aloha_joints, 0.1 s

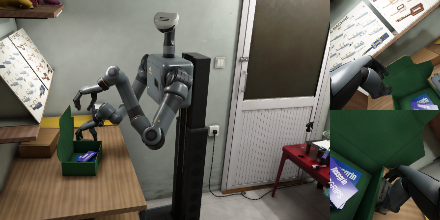R joints 17 23 -56 109 -14 -100 82, 480 -81 62, 0 -10 -99, 90 -44 5, 75, tips 16 4 124, 28 95 125, 6 96 125, -16 90 121. L joints 28 29 -36 138 8 -99 48, 502 66 313, 25 -6 -97, -96 14 -25, 28, tips 17 -24 124, 26 -69 125, 6 -69 125, -15 -69 121. Torso joints 728. Base. Camera 639 1490 807, -34 -88 -34, -94 35 4
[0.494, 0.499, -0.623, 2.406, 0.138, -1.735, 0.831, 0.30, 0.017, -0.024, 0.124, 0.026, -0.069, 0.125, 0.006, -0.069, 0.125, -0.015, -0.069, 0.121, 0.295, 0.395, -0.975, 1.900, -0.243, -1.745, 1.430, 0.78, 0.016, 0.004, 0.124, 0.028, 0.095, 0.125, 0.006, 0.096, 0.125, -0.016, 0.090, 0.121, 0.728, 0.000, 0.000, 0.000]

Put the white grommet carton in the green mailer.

[0.493, 0.499, -0.622, 2.407, 0.139, -1.734, 0.831, 0.29, 0.017, -0.025, 0.124, 0.025, -0.069, 0.125, 0.006, -0.069, 0.124, -0.015, -0.069, 0.121, 0.286, 0.395, -0.980, 1.881, -0.249, -1.722, 1.443, 0.62, 0.018, 0.015, 0.124, 0.028, 0.088, 0.126, 0.006, 0.092, 0.125, -0.016, 0.089, 0.121, 0.728, 0.000, 0.000, 0.000]
